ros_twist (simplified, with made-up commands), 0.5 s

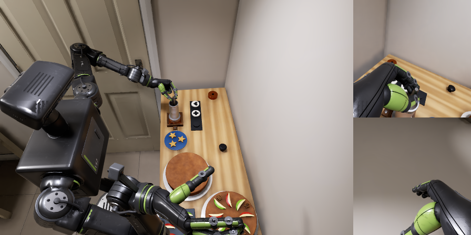R 486 -276 572, 94 30 17, 27 -94 20, 96, tips 15 -12 123, 21 106 124, 4 106 125, -13 107 122, -28 104 102. L 384 355 187, 47 -63 -62, -80 -59 0, 6, tips 15 -37 124, 25 -57 126, 6 -58 125, -10 -42 56, -22 -42 51. Base. Camera 416 -413 992, -2 62 -78, 100 -3 -5

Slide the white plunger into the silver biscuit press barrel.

right_twist: {linear: {x: 0.000, y: 0.000, z: 0.000}, angular: {x: 0.00, y: 0.00, z: 0.00}}
right_gripper: {position: 0.096}
right_thumb: {thumb_x: 0.000, thumb_y: 0.000, thumb_z: 0.000}
right_index: {index_x: 0.000, index_y: 0.000, index_z: 0.000}
right_middle: {middle_x: 0.000, middle_y: 0.000, middle_z: 0.000}
right_ring: {ring_x: 0.000, ring_y: 0.000, ring_z: 0.000}
right_little: {little_x: 0.000, little_y: 0.000, little_z: 0.000}
left_twist: {linear: {x: 0.000, y: 0.000, z: 0.000}, angular: {x: 0.00, y: 0.00, z: 0.00}}
left_gripper: {position: 0.054}
left_thumb: {thumb_x: 0.000, thumb_y: 0.069, thumb_z: 0.002}
left_index: {index_x: 0.001, index_y: -0.062, index_z: 0.002}
left_middle: {middle_x: 0.000, middle_y: -0.064, middle_z: 0.002}
left_ring: {ring_x: 0.000, ring_y: 0.002, ring_z: 0.008}
left_little: {little_x: -0.001, little_y: 0.002, little_z: 0.006}
cmd_vel: {linear: {x: 0.000, y: 0.000}, angular: {z: 0.000}}
